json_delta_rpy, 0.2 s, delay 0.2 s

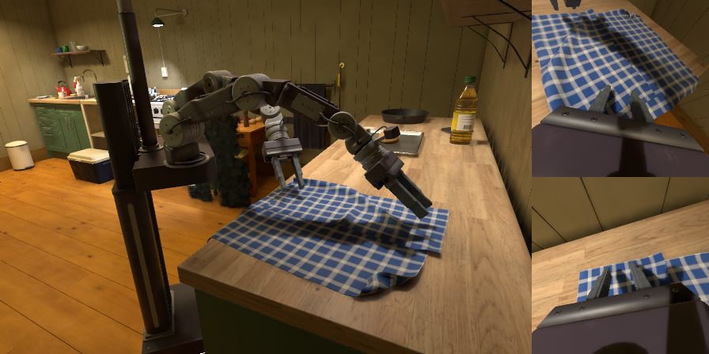R 558 -685 961, 49 -57 -66, -76 -65 0, 42. L 340 -423 952, -1 -74 -67, -100 1 0, 42. Camera 52 -1214 1297, 24 90 -35, 96 -28 -5

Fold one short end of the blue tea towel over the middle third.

{"right": {"position": {"x": -10.4, "y": -24.0, "z": -6.9}, "rotation": {"roll": -1.8, "pitch": -1.3, "yaw": -1.1}, "grip": 0.41}, "left": {"position": {"x": -19.7, "y": -10.7, "z": -4.4}, "rotation": {"roll": -2.1, "pitch": -0.3, "yaw": -2.4}, "grip": 0.41}}
